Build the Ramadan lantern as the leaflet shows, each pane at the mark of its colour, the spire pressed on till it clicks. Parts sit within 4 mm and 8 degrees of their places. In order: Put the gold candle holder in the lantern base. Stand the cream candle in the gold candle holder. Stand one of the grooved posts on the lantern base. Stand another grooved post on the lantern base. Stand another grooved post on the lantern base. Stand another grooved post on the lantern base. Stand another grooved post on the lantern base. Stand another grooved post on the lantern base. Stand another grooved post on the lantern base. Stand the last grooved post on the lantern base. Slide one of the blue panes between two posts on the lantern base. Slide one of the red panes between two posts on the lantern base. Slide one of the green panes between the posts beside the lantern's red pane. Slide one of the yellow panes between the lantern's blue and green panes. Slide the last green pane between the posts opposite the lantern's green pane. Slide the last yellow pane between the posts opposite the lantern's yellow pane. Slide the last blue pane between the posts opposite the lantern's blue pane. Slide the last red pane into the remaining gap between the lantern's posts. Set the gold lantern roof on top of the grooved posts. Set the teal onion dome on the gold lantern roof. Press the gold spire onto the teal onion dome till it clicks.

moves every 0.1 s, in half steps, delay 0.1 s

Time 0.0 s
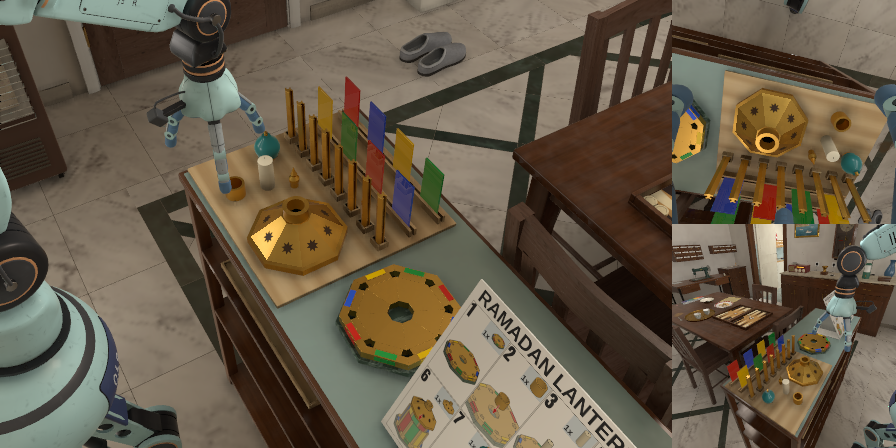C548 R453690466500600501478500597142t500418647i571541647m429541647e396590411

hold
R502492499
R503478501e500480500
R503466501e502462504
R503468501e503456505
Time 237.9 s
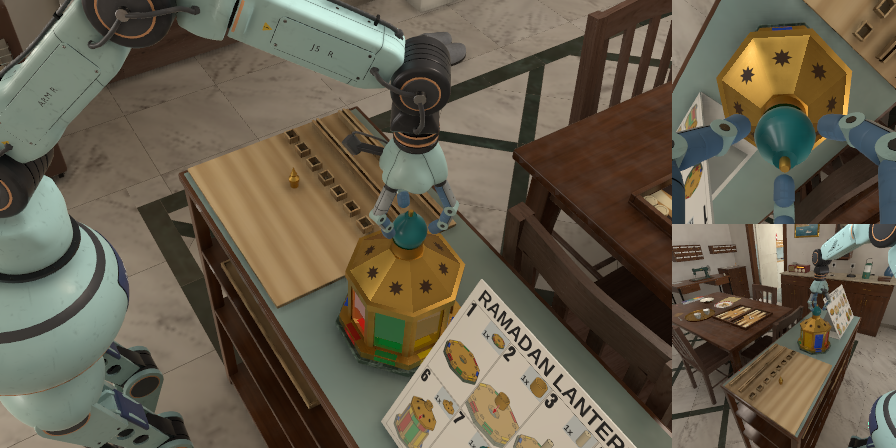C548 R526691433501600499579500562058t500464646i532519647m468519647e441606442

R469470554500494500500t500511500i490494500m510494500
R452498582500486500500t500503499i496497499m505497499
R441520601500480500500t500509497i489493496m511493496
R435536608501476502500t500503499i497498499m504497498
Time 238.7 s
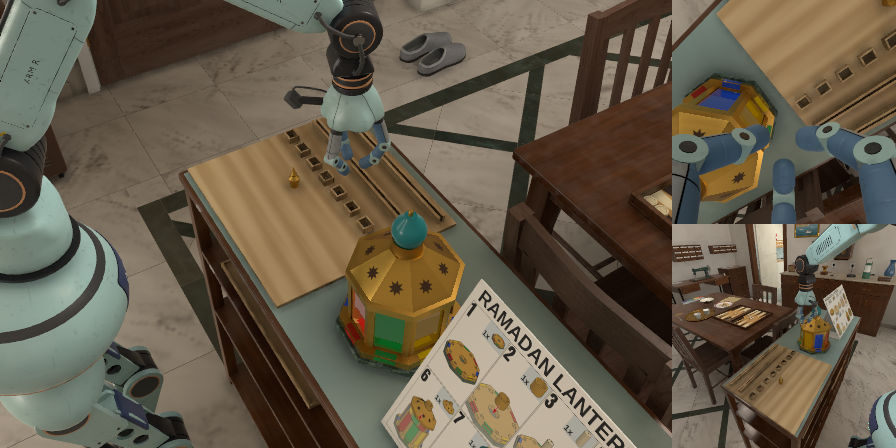C548 R503700472501600499557500582029t500476646i519511645m481511645e427597457

R439560602503470501500m497502501
R441566601503470501500
R445566597501472502500
R444572595501474502500
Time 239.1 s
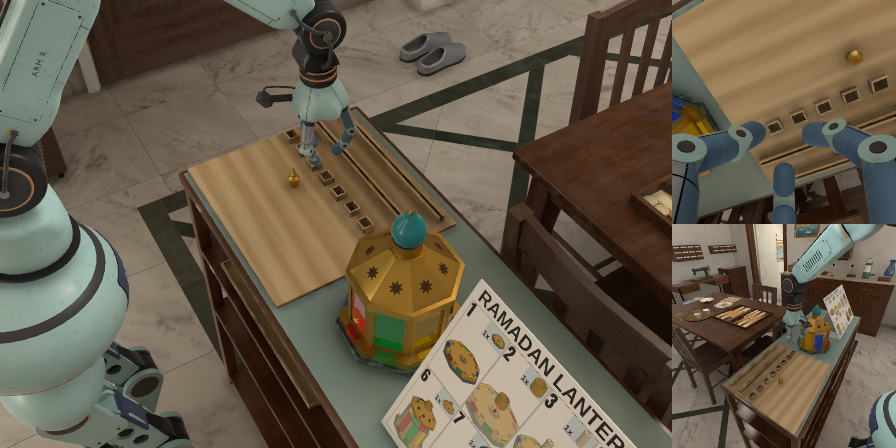C548 R491712492501600499540500592034t500475647i521512646m479512646e426598464

R447576591503474501500
R454574579503478501500
R464570563503486501500
R476560541502492499500
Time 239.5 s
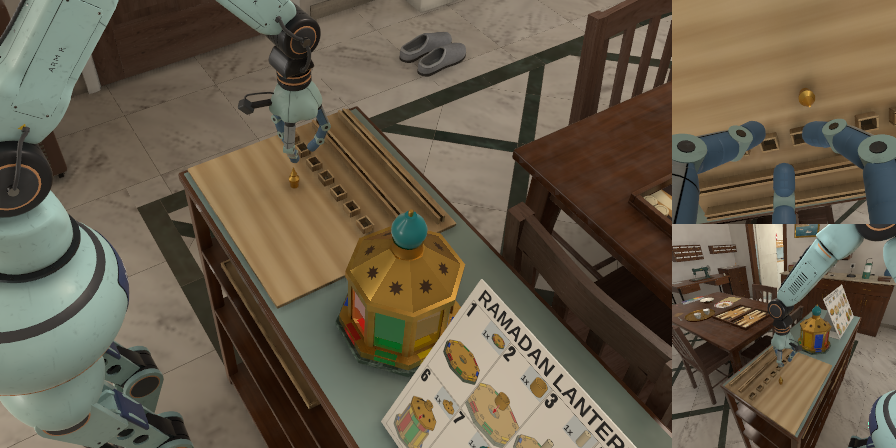C548 R480730512500600500522500597034t500475647i521513646m479513647e430605478

R487550522
R494536510
R499528503
R500520500
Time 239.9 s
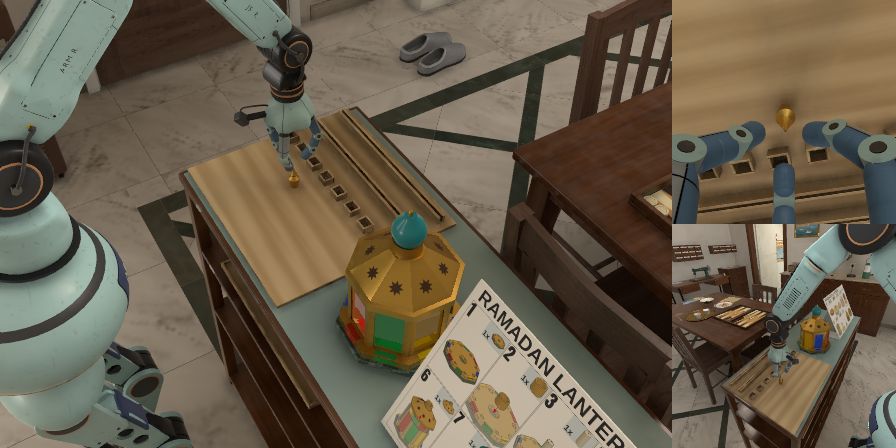C548 R478738515501600500521500598034t500475647i521513646m479513647e432609481

R500514500
hold
hold
hold
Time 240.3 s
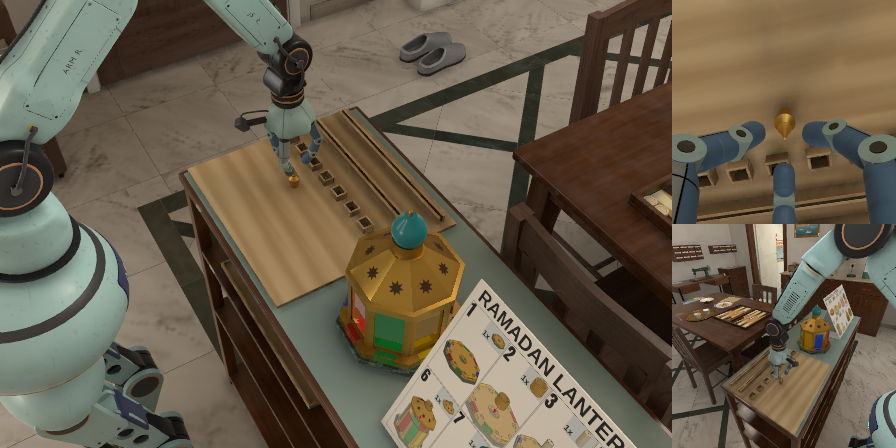C548 R478741515501600500521500598034t500475647i521513646m479513647e433611482

R502516499
R502532499501498502500
R500536500
R500530500500500500500t500505500i496498500m504497500
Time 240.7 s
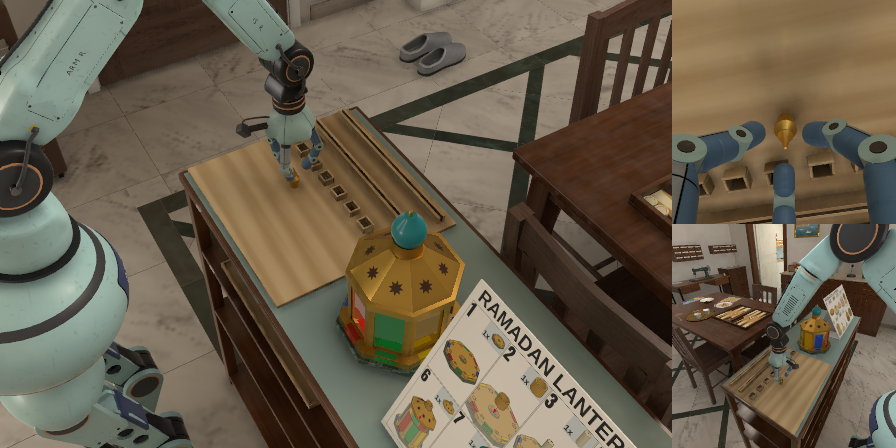C548 R478745515500600500520500598034t500475647i521513646m479513647e435613483

R500524500
R500518500t500502500i499499500m502499500
Rt500507498i492495497m508496497
Rt500501500i499499500m501500500
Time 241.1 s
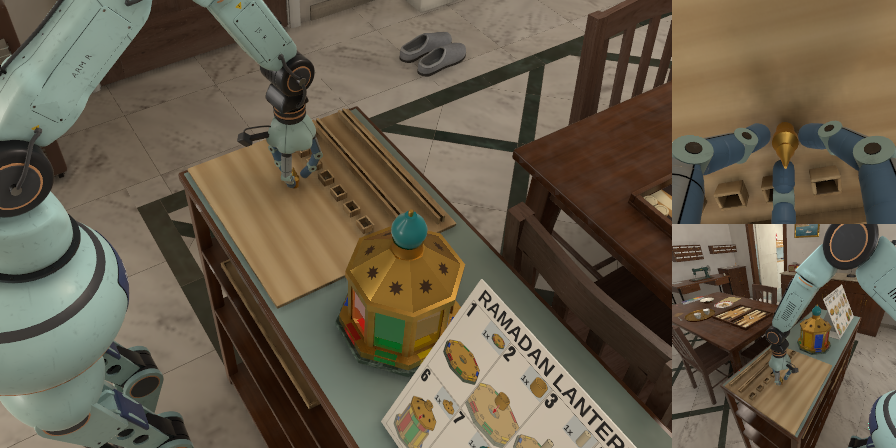C548 R478750515500600500520500598027t500479647i519511646m482510647e437616485

hold
Rt500503501i499499502m502499502
Ri497498501m503498501
Rt500505500
Rt500506500i495497500m505497500
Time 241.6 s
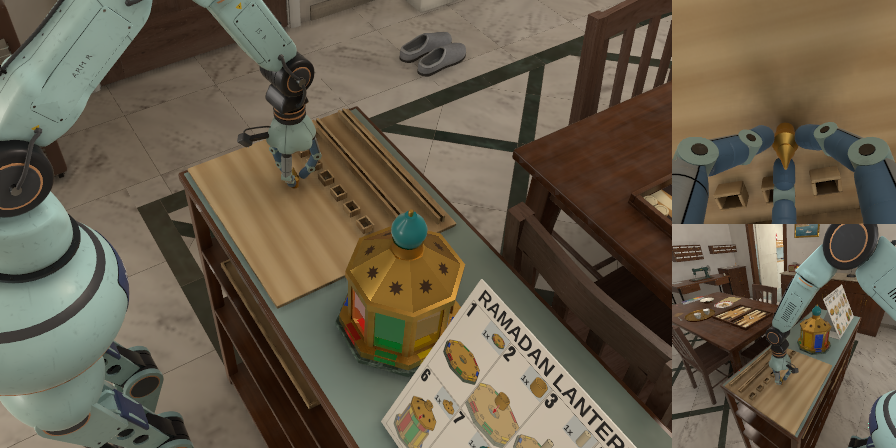C548 R478750515500600500520500598019t500484647i515509647m485509647e437616485

Rt500506500i499500500m501499500
Rt500505498i493496497m507496497
R500502500t500505496i491495495m509495495
Rt500507496i489494495m511494495
hold
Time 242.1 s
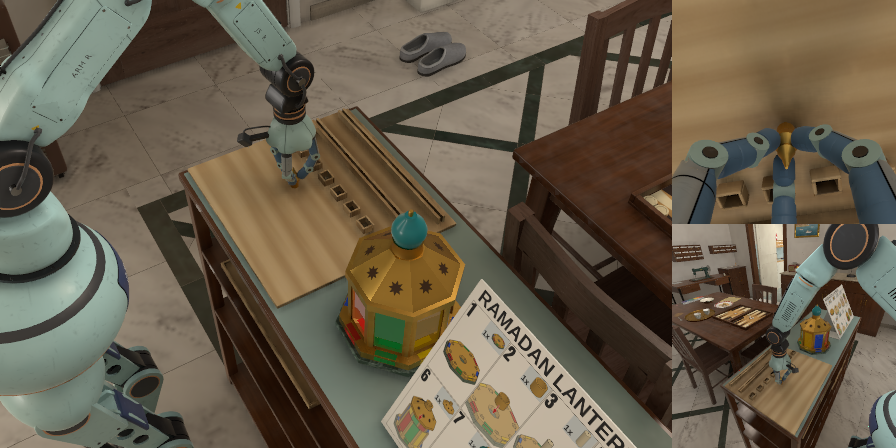C548 R478750515500600500520500598011t500488646i512507647m488507647e437616485

hold
R500486500i491496496m509496496
R501470497
R508450485500502500500
R518436469500504500500t500507497i489495494m511495494
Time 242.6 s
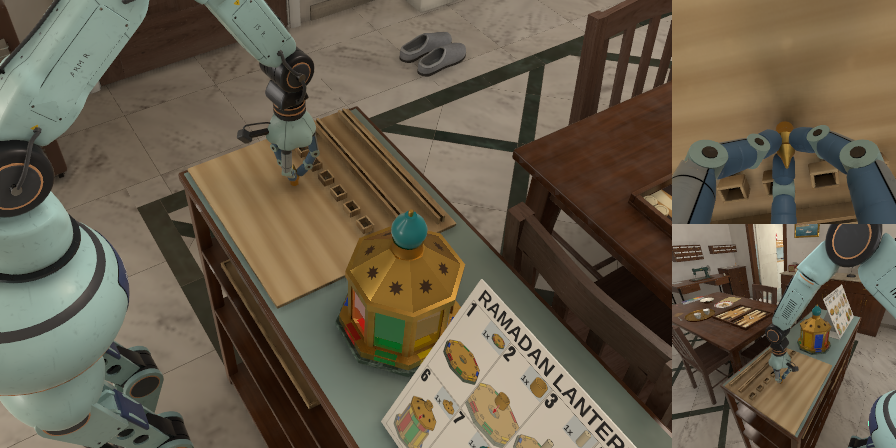C548 R478745514500600500521500598009t500489646i512507647m489506647e435612482

R531424446500508500500i488494494m512494494
R542420428498514501500t500508496i487493493m513494493
R548420418498520501500t500509496i486493492m514493492
R548424418500524500500t500510495i485492491m515493491
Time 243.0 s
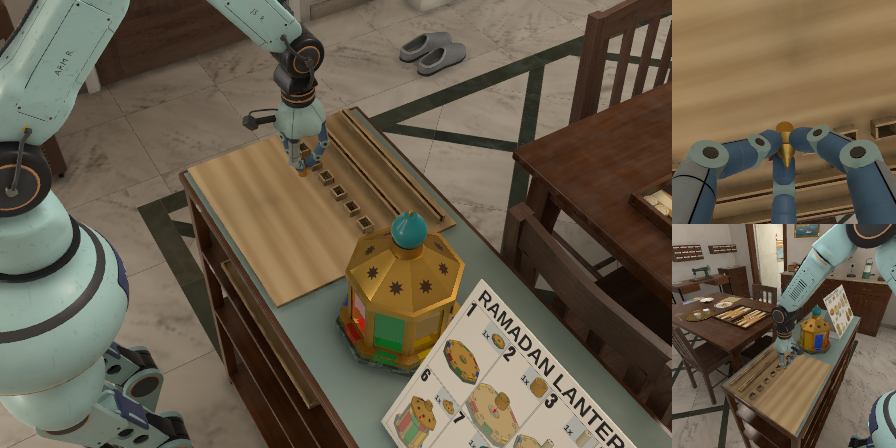C548 R484731504500600500527500596009t500489646i512506647m489506647e432605474

R549424415500526500500i484492491m516492491
R550424412498526501500t500511495i482491490m517491490
R550426412498526501500t500511494i481490489m518491489
R550428412498526501500t500512494i480490488m519490488
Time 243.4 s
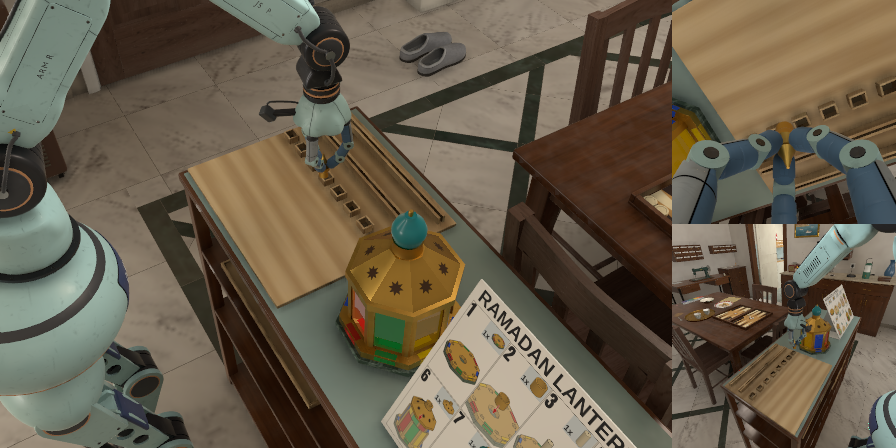C548 R496712483500600501546499589008t500490646i512506647m489506647e429599460

R552430412499526498500t500513493i479489487m521490487
R550432412501526497500i478489486m522489486
R550432412502526495500t500514492i477488485m523489485
R553432409502524495500t500515492i476488484m524488484
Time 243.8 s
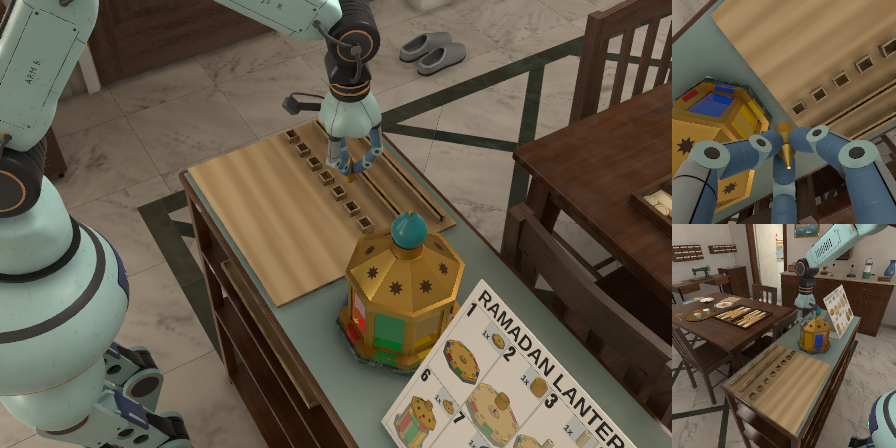C548 R507697464501600502563498578008t500490646i512506647m489506647e428597452

R553434409503524496500t500515491i475487483m525488483
R552438412503524496500t500516491i474487482m526487482
R547448419501518497500t500516490i473486480m526486481
R539458431499512498500t500517490i472486479m527486480
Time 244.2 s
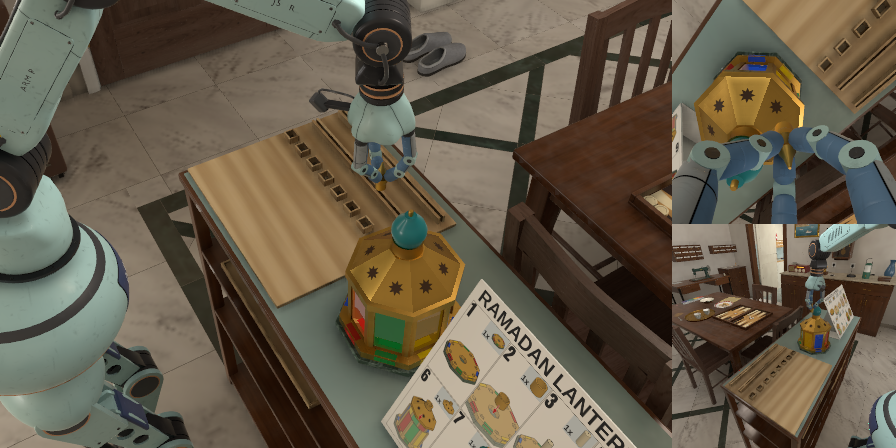C548 R517684446504600504574494567008t500491646i512506647m489507647e431598446

R530472447t500518489i471485478m528486478
R523482462500504500500i470485477m529485477
R516496474500502500500t500519488i469484476m530485476
R510508484i469484475m531484475
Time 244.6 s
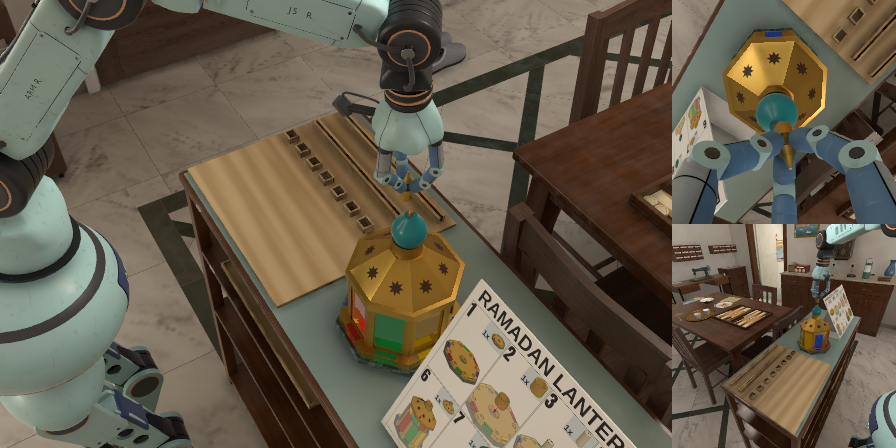C548 R524677434505600504578494562007t500491645i512507647m489507647e436602441

R504514494t500520487i468484473m532484474
R502512499i467483472m533483473
hold
hold
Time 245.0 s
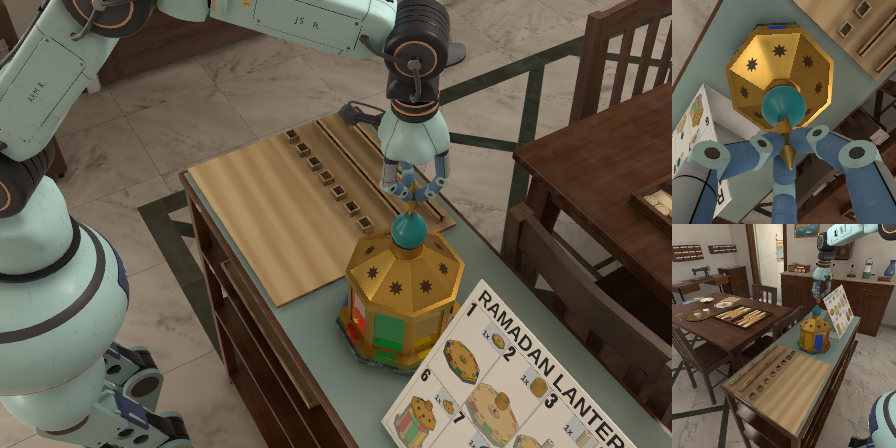C548 R526679432505600503578494562007t500491645i512507647m489507647e437603440

R498500501
hold
R500500500
R502504499504500496500
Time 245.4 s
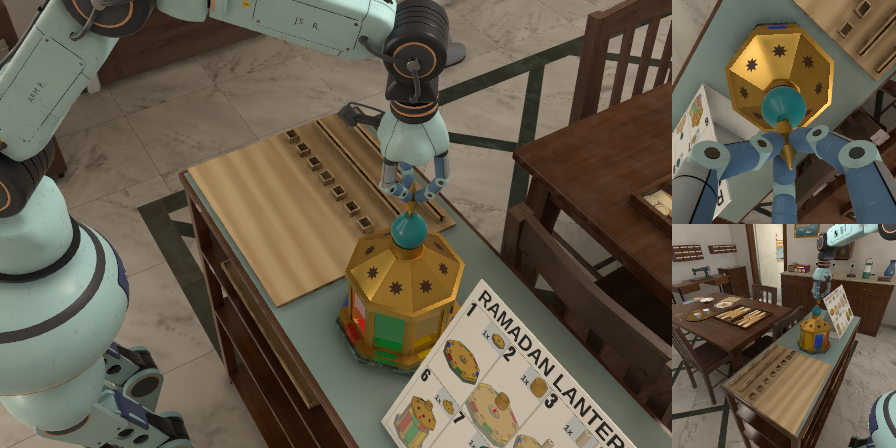C548 R526679432505600503578494562007t500491645i512507647m489507647e437603440

R502508499510500493500
R501506497508500494500t500520488i466484472m533484473
R499504498
R501506502
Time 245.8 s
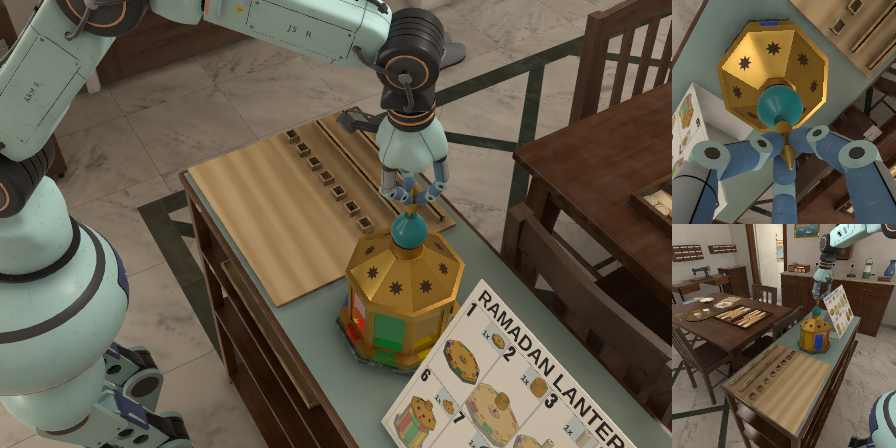C548 R526681432509599508578488562007t500492645i511507647m489507647e436602439

R501508502
R500508500
R500508500t500519488m534484472
R500508500
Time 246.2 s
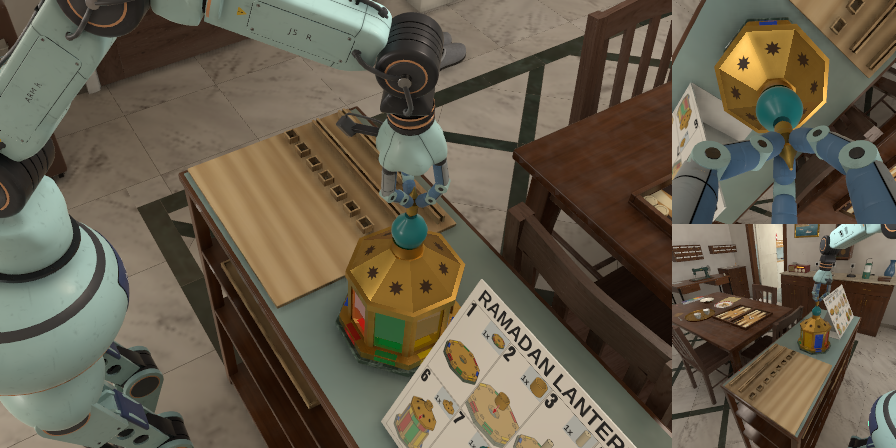C548 R526682432509599508578488562007t500492645i511507647m489507647e436602439

R500508500
R500506500
R500506500
R500510500i465484471
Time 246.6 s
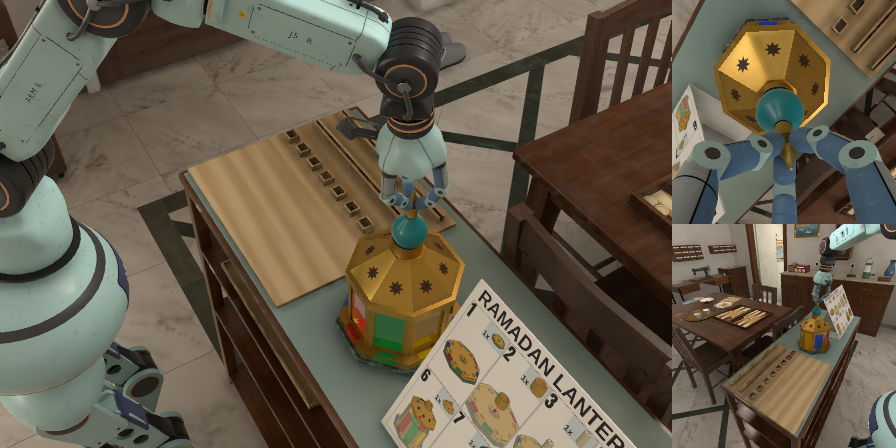C548 R526684432509599508578488562007t500492645i511507647m489507647e437603439

R500512500
R500516500t500518489i466485472m534485473
R500518500
R502518499501500502500t500522485i469482474m531481474
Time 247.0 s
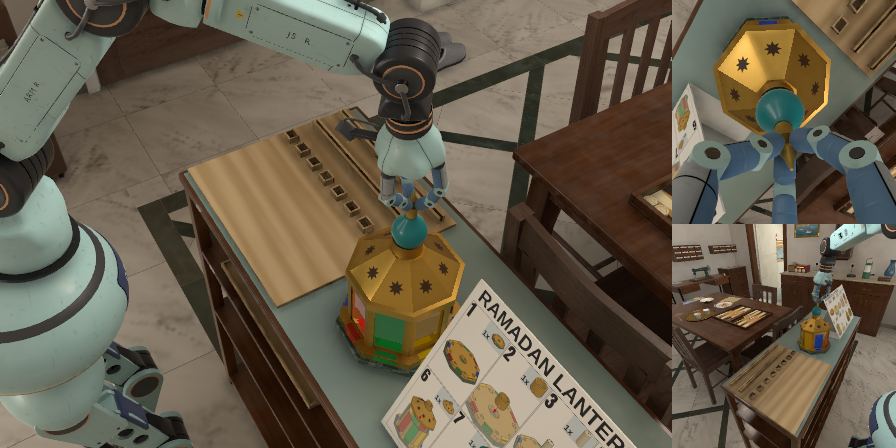C548 R526684432510599508578487562007t500492645i511507647m489507647e436602439

R502516499
R503512501
R501508502
R500504500
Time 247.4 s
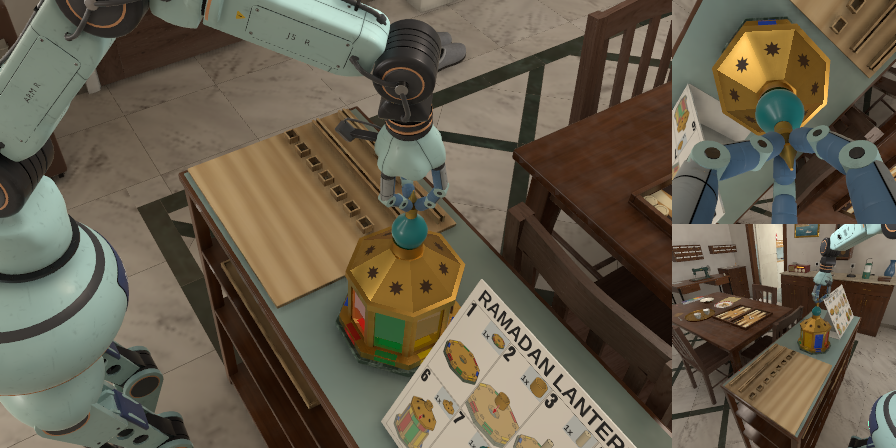C548 R526684432510599509578487561007t500492645i512507647m489507647e436603439

R500502500
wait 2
Rt500512493i483490489m517490489
Rt500501500i499500500m501500500
Rt500498500i502501500m498501500
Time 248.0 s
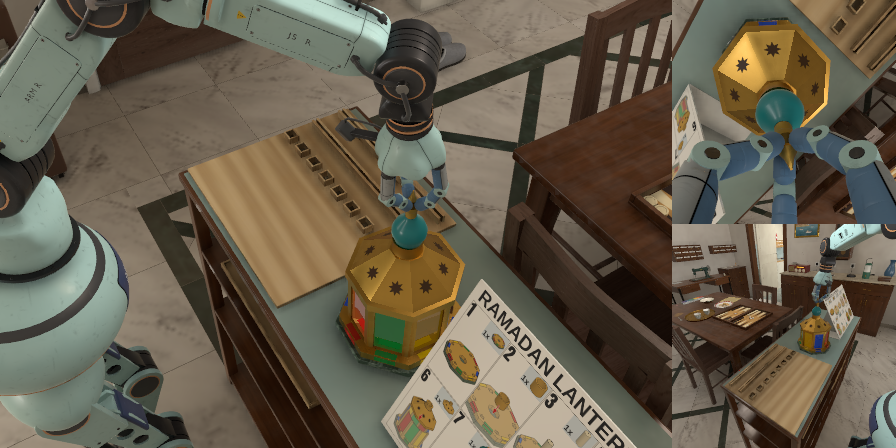C548 R526684432509599509578487562007t500492645i512507647m489507647e436603439

Rt500496500i504502500m496502500
Rt500488500i509505499m491505499
Rt500485501i510505499m490505499
Rt500487501i506503500m493504500
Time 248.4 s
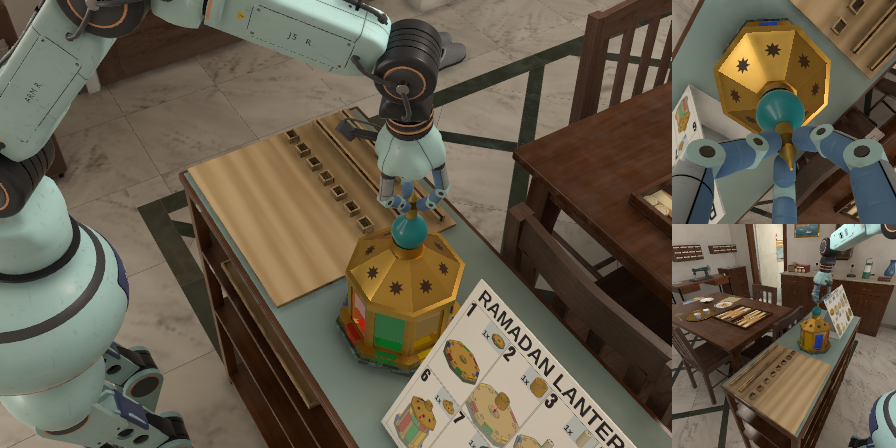C548 R526684432509599509578488562016t500487645i515509647m486509647e436603439

Rt500495501i502501500m497501500
Rt500500501m500499500
Rt500502500m501499500
hold
hold
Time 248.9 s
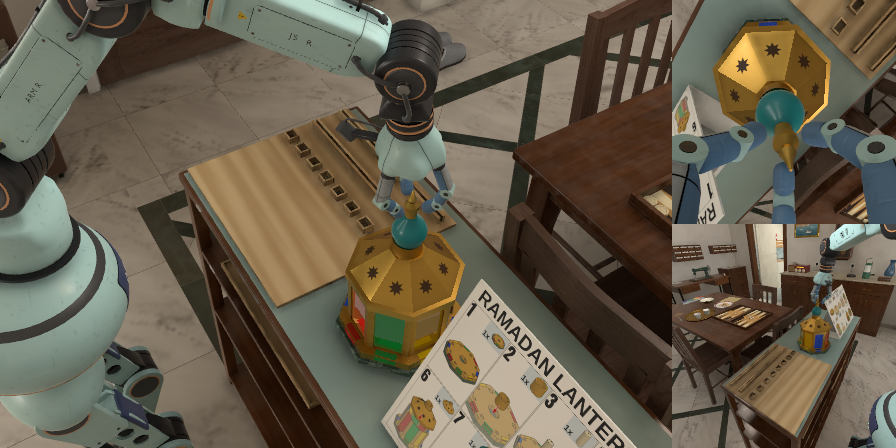C548 R526684432509599509578488562032t500477647i521512647m479512646e437603439

R500486500t500494500i505503500m495503500
R500470500t500482500i515509500m484509500
R500456500t500481500i516509500m483510500
R496450500
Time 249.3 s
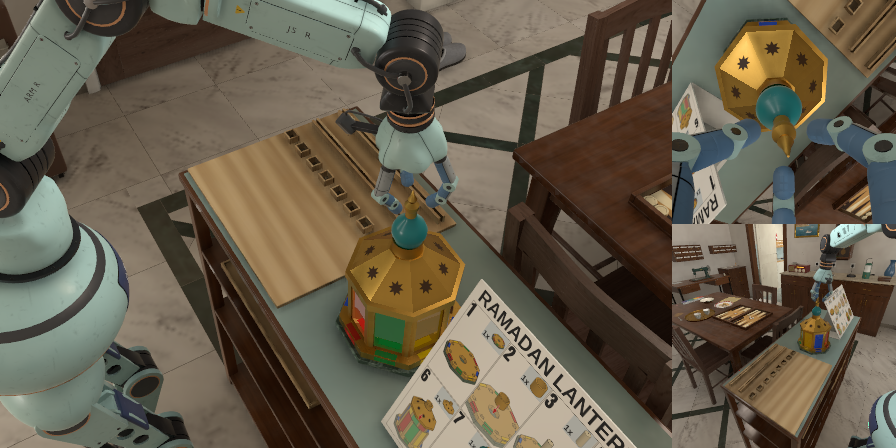C548 R526678432509599508578488562057t500463647i531518647m469518647e435602439

R472448503497500504500m494504500
R445446505496500504500
R417454508495500507500
R402466509491500509500
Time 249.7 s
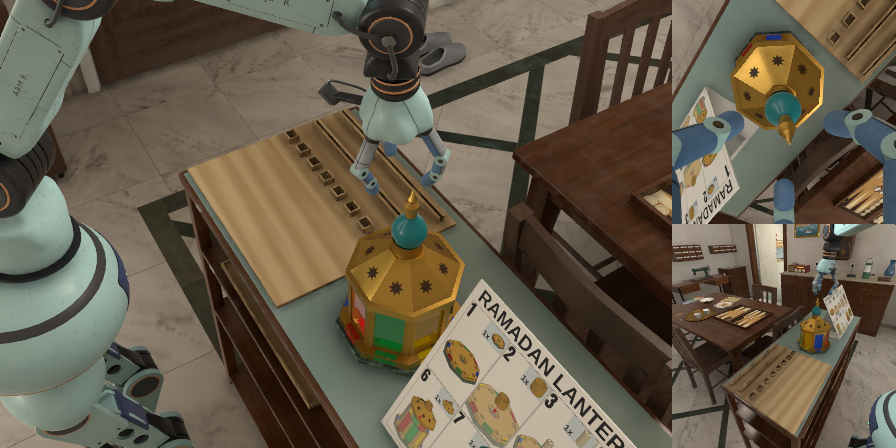C548 R518668433507600506578490562070t500457646i537521647m463521647e430598441

R408482508491500509500
R425494506493500508500
R446506504496500506500
R462510504498500505500
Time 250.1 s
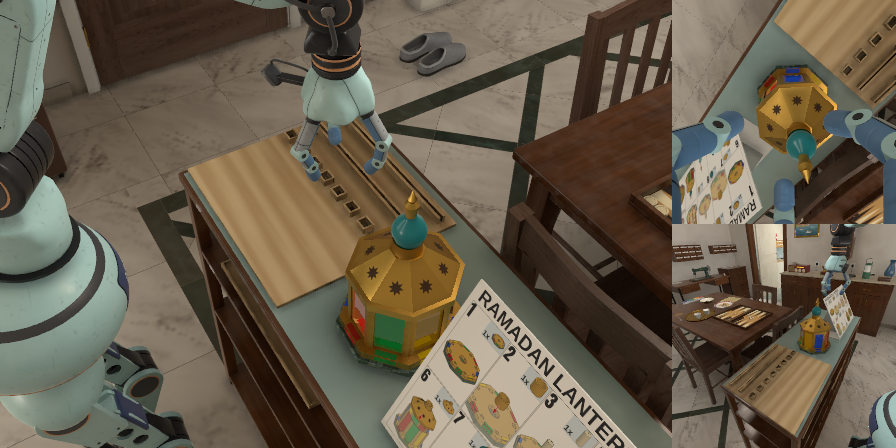C548 R499665434502600501578498562070t500457646i537521647m463521647e414589444

R474514502
R483514502499500503500
R491514500
R496510500
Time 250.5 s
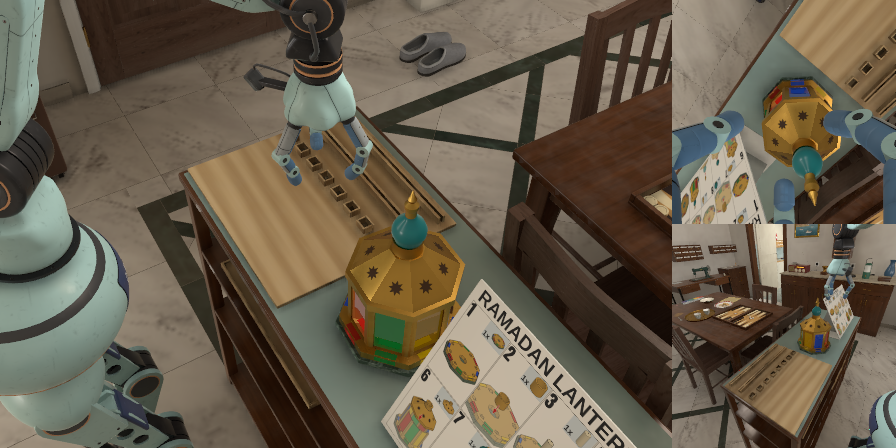C548 R494668434500600500578500562070t500457646i537521647m463521647e409588445

R500506500
R500502500
hold
hold
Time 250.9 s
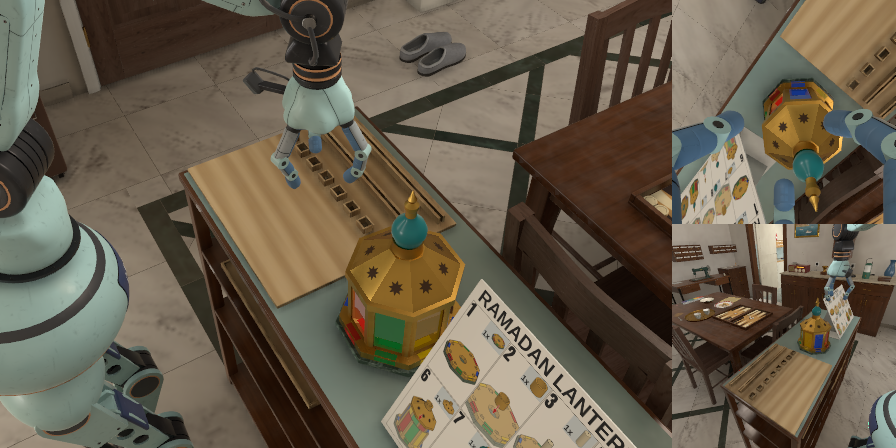C548 R494669434500600500578500562070t500457646i537521647m463521647e409588445

hold
hold
hold
hold
